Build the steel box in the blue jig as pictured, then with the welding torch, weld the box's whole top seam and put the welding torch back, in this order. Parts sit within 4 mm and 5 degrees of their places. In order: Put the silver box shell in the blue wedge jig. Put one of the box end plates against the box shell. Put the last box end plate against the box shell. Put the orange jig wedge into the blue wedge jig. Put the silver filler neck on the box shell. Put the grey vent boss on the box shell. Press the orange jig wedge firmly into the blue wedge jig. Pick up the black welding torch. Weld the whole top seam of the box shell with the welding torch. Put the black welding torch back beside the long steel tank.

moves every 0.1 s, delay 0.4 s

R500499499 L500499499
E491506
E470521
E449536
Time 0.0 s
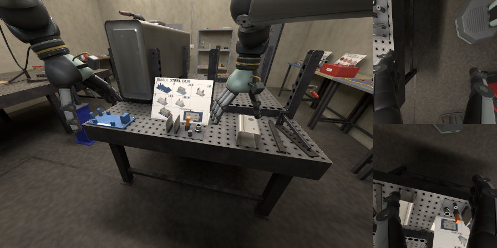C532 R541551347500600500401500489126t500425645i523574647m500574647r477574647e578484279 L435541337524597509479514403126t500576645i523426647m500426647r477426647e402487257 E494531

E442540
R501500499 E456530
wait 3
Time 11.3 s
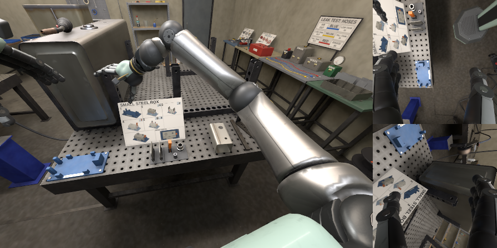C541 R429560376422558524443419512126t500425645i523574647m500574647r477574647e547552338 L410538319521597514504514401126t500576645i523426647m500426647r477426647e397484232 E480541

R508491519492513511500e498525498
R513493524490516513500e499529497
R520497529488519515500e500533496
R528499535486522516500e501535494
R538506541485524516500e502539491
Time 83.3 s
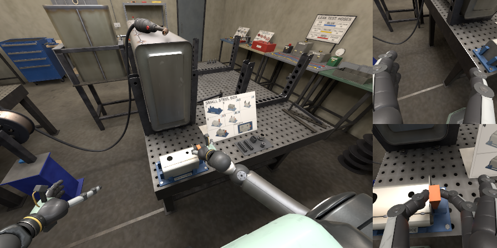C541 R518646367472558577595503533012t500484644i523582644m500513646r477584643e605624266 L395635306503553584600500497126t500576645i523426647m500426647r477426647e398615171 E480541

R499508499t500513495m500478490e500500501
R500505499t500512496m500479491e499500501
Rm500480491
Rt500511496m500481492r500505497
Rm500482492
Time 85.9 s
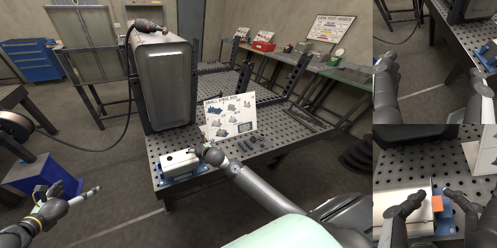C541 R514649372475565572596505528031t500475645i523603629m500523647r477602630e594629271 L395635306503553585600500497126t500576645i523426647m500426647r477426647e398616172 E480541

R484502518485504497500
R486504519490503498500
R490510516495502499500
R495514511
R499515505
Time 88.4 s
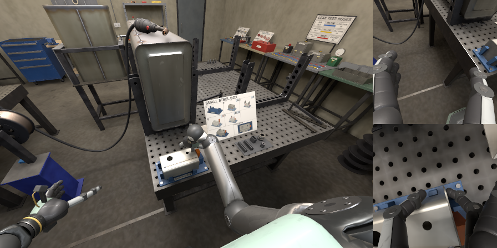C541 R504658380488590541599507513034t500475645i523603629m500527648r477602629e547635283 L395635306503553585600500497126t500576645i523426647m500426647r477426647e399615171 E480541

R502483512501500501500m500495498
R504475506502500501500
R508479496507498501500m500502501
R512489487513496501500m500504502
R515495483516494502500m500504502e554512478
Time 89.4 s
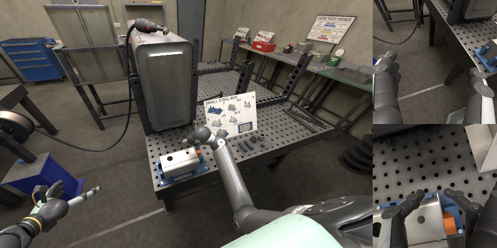C541 R509649381484582555598506519034t500472645i523603629m500524647r477602629e555636279 L395635306503553585600500497126t500576645i523426647m500426647r477426647e399615171 E480541

R511504483512495502500e547471493
R509508486507498501500e524485491
R506511489
R504511492502500500500
R503506496501500500500
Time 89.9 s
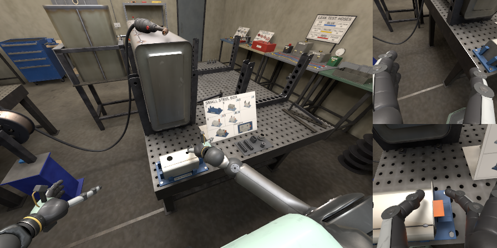C541 R515648371472559576594502533036t500472645i523603629m500526647r477602629e601624274 L395635306503553585600500497126t500576645i523426647m500426647r477426647e398616171 E480541

hold
hold
R500499499
Rt500502500m500498500
R500499498t500506500m500495500
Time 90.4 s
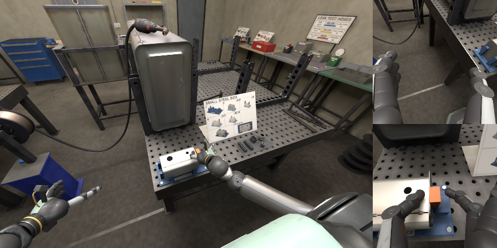C541 R517653367471556578594501534036t500472645i523603629m500526647r477602629e608620270 L395635306503553585600500497126t500576645i523426647m500426647r477426647e398616171 E480541

R499500497m500495500
Rt500506500m500495500
Rt500506500m500495500
Rt500506500m500495500
Rt500506500m500495500
Rt500506500m500499500
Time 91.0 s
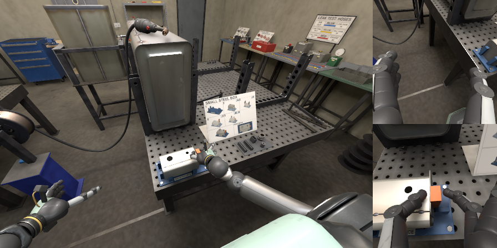C541 R517653367471556578594501534027t500477645i523603629m500522647r477602629e608620270 L395635306503553585600500497126t500576645i523426647m500426647r477426647e398616171 E480541

Rt500506500
Rt500502499m500497499
Rt500512494i500498502m500479491r500497503
Rt500522488i500495504m500463480r500495504
Rt500529483i500492506m500455471r500494505
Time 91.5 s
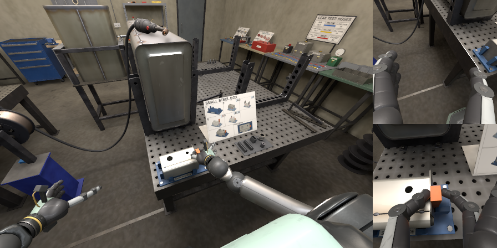C541 R517653367471556578594501534017t500484646i523603629m500519647r477602629e608621270 L395635306503553585600500497126t500576645i523426647m500426647r477426647e398616172 E480541

R501499499i500494505m500457472r500494505
Ri500494505r500494505
Ri500493505r500493505
R501496499r500493504
R501493499r500493504
R502487500i500495503r500493504
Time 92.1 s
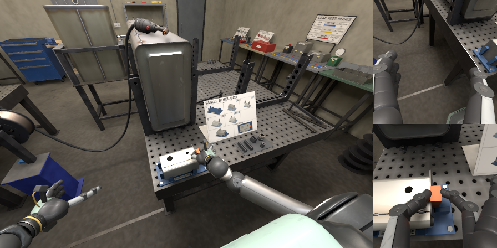C541 R517653367471556578594501534012t500486644i523596634m500516646r477597633e608621270 L395635306503553585600500497126t500576645i523426647m500426647r477426647e398616171 E480541

R502480500501499501500i500495503r500493504
R503477499i500495503r500493504
R502474501e505493509
R499478509i500498501r500496502
R496485518
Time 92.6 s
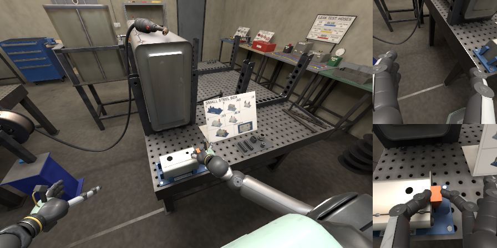C541 R517651367471556578594501534012t500486644i523588640m500516646r477586641e608620270 L395635306503553584600500497126t500576645i523426647m500426647r477426647e398616171 E480541

R492494525
R490500529i500498501r500499500e480508519
R490506529e480507520
R490510527e481506517
R489513525e481506515
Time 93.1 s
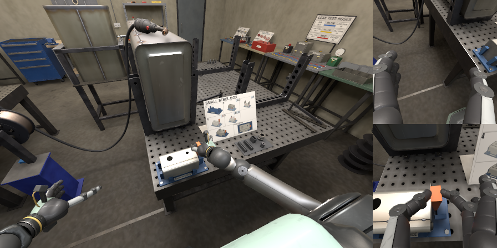C541 R517641371471555578594502534012t500486644i523583643m500516646r477579645e608619275 L395635306503553585600500497126t500576645i523426647m500426647r477426647e398616171 E480541

R489512522e481505514
R489511511e486504509
R489509500
R493505496500500500500
hold
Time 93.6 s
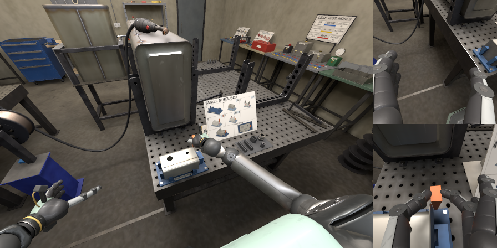C541 R512644385470556578594502535012t500486644i523581644m500516646r477578645e598622284 L395635306503553584600500497126t500576645i523426647m500426647r477426647e398615171 E480541

hold
hold
R502499495
R503499491500501500500
R504498489500502500500
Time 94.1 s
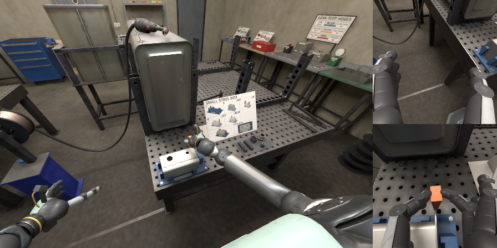C541 R506649389470556578594501535012t500486644i523581644m500516646r477578645e594624286 L395635305503553585600500497126t500576645i523426647m500426647r477426647e398615171 E480541

R504497490
R504499490500501500500
R504499490500501500500
R503499491500501500500
R502499493
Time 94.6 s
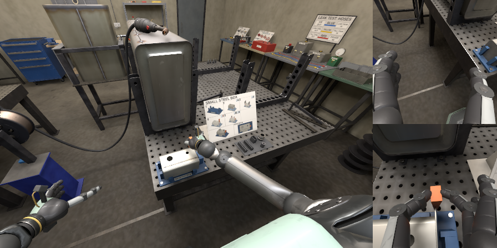C541 R507649387471556578594502534012t500486644i523581644m500516646r477578645e595624284 L395635305503553584600500497126t500576645i523426647m500426647r477426647e398615171 E480541

R501499495
R501498498
hold
hold
R503492502 L508500509499504498500
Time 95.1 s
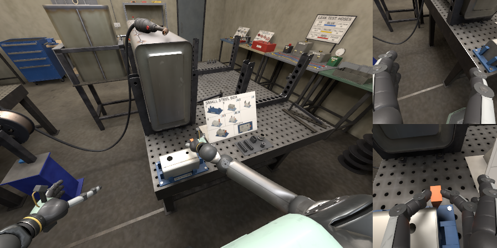C541 R509649382473556578595502532012t500486644i523581644m500516646r477578645e597624282 L395635306503553585600500497126t500576645i523426647m500426647r477426647e398615171 E480541

R507485504e502497504 L517501521498508495500
R511480501e507495501 L523504531498512493500
R513479494e510495496 L527507535498514493500
R513481483 L529509536498516493500
R511486476 L530511535498517494500
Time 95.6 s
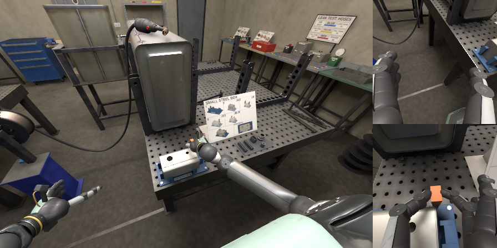C541 R509648383473556578595501532012t500486644i523581644m500516646r477578645e597624282 L396635307505554584600499495126t500576645i523426647m500426647r477426647e397615173 E480541

R510492473 L530514534500517495500
R509497474 L529516535501517497500
R507499477e515491491 L529516536502518498500
R505500481 L530516537504519500500
R503499489 L530517536506519502500
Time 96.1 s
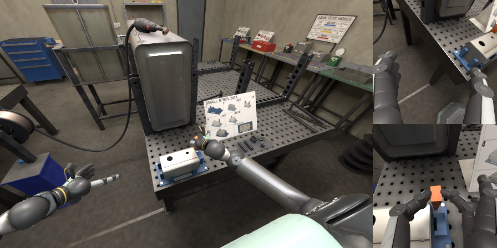C541 R515639377473556578595502532012t500486644i523581644m500516646r477578645e603621278 L411640326533555577594486469126t500576645i523426647m500426647r477426647e387618197 E480541

L530516534507519503500
L532516532508519504500
L533517531508518505500
L534518525506513505500
L531517518504507504500
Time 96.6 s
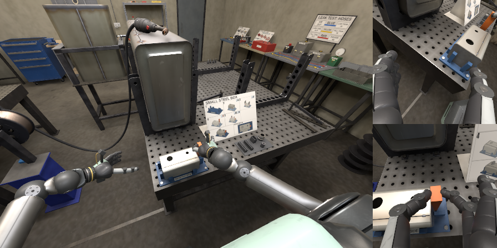C541 R519639367473556578595502532012t500486644i523581644m500516646r477578645e611617273 L428649345559550563578486438126t500576645i523426647m500426647r477426647e390620225 E480541

L526514510502503502500
L517509505
L508504502
hold
hold
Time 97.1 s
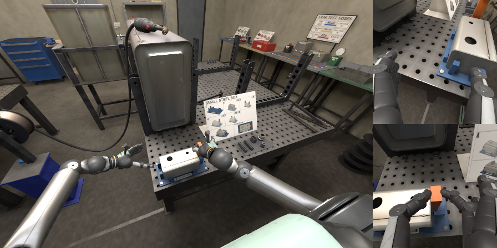C541 R519639366473556578595502532012t500486644i523581644m500516646r477578645e611617272 L444657359572547551559499419126t500576645i523426647m500426647r477426647e397616249 E480541

hold
hold
hold
R499498498 L498498498
hold
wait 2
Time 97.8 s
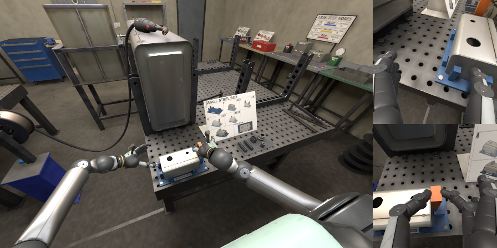C541 R519639366473556578595502532012t500486644i523581644m500516646r477578645e611617273 L450661362572548551557500418126t500576645i523426647m500426647r477426647e400617251 E480541

R498502499t500527485i500499500m500457471 L502500498500501500500
R497506499 L504501498
R497507498501500500500 L504500498500501499500
R499507498i500498501 L503500498
R500507498 L502499498500501500500
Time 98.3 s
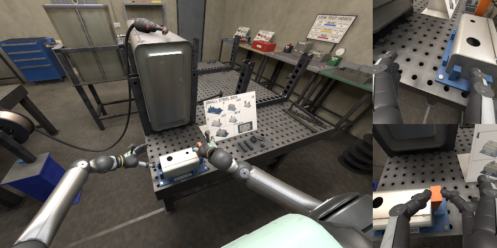C541 R519639366473556578595502532012t500486644i523581644m500516646r477578645e611617273 L450661362572548551558500418126t500576645i523426647m500426647r477426647e400617251 E480541

R500508498
L500499499
R499501498
hold
hold
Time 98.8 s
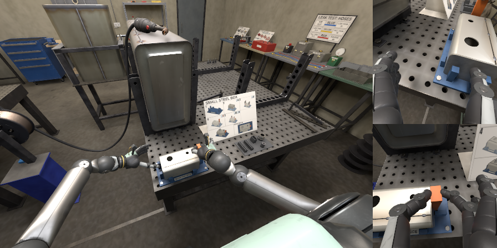C541 R518643366473556579595501532012t500486644i523579645m500516646r477578645e610618272 L452661361573547549556500417126t500576645i523426647m500426647r477426647e401617252 E480541

R500503499 L500498499
R500507499 L501498500500499500500
R499509498
R499508498500500499500e497501502
R500505498
